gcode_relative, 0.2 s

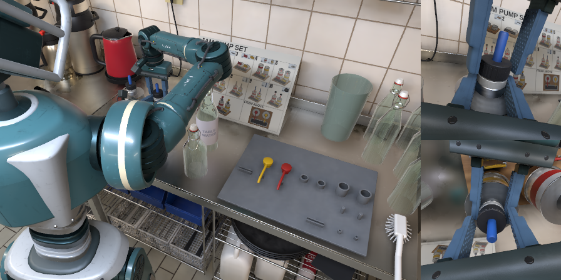R 537 -140 176, 0 0 -100, 26 96 0, 47. L 537 -139 147, 80 -60 0, -60 -80 0, 37. Base. Camera -400 -401 819, 73 6 -68, 7 -100 0

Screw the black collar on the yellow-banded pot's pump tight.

T1 G91 G1 X-0.3 Y-0.2 Z0.1 A0.0 B0.0 C23.9 S47.1
T2 G91 G1 X0.0 Y0.0 Z0.0 A0.0 B0.0 C0.0 S0.0
